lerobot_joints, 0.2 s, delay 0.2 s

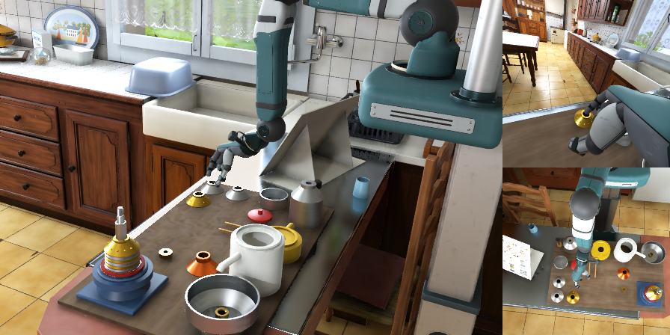R joints 10 76 108 -49 42, 564 -55 135, 31 35 -88, 74 -67 0, 35, tips 15 12 124, 15 81 125, 6 43 74. Torso joints 980. Camera -49 1162 750, 35 -85 -39, -91 -40 6
{"j1.pos": 10.0, "j2.pos": 76.3, "j3.pos": 107.7, "j4.pos": -49.0, "j5.pos": 41.7, "grip.pos": 37, "thumb_x.pos": 14.8, "thumb_y.pos": 12.0, "thumb_z.pos": 124.0, "index_x.pos": 15.0, "index_y.pos": 81.5, "index_z.pos": 125.3, "middle_x.pos": 6.1, "middle_y.pos": 43.3, "middle_z.pos": 74.1, "t1.pos": 980.2}

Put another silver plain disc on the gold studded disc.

{"j1.pos": 20.3, "j2.pos": 82.8, "j3.pos": 99.2, "j4.pos": -47.2, "j5.pos": 41.4, "grip.pos": 37, "thumb_x.pos": 14.9, "thumb_y.pos": 11.8, "thumb_z.pos": 124.0, "index_x.pos": 15.0, "index_y.pos": 81.3, "index_z.pos": 125.3, "middle_x.pos": 6.2, "middle_y.pos": 43.3, "middle_z.pos": 73.4, "t1.pos": 980.2}
